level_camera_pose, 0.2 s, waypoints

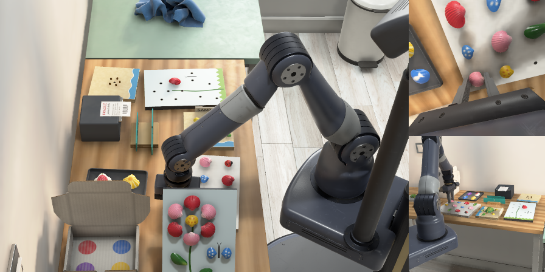R -21 1401 1085, -1 100 1, 100 1 -5, 33. Camera 2230, 3 72 70, 100 -4 0
R495850521499600501600501495033

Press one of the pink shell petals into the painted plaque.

R495849521499600501600501495023
